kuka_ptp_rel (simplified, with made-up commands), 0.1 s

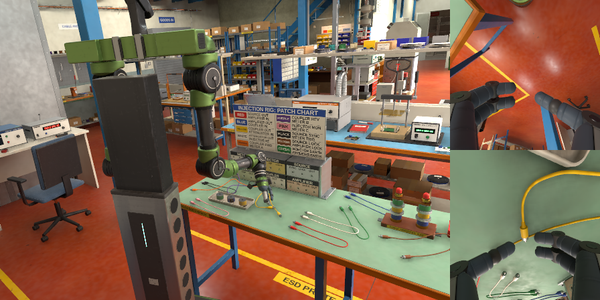R joints 23 -7 90 -33 -110 -28, 319 -421 35, 3 -28 -96, 99 11 0, 27, tips 0 -23 129, 12 21 131, -12 21 131. L joints 2 -18 112 -43 -97 -65, 372 319 110, 25 12 -96, -43 90 1, 26, tips 0 22 129, 12 -21 131, -12 -21 131. Torso joints 816. Base. Camera -1085 -720 838, 89 33 -33, 32 -94 -9

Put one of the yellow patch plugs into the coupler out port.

R: PTP_REL {A1 0.03, A2 0.12, A3 -0.59, A4 0.09, A5 0.41, A6 0.25}
R: GRIP(26.8)
